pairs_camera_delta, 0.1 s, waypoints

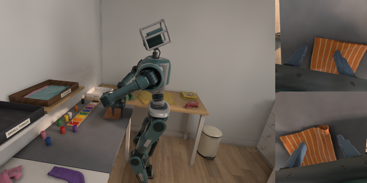R -174 134 1573, -8 94 34, 99 12 -10, 76. L -183 208 1394, -7 93 35, -99 -11 10, 66. Base. Camera 732, 6 -93 -35

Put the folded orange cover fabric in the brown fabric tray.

R: position x=+4 y=-7 z=-4 rotation rx=+0.2 ry=+0.1 rz=+0.0 grip=-15 | L: position x=+4 y=-8 z=-4 rotation rx=+0.1 ry=+0.0 rz=+0.1 grip=-9 | base forward=+0 left=+0 turn_left=+0.0
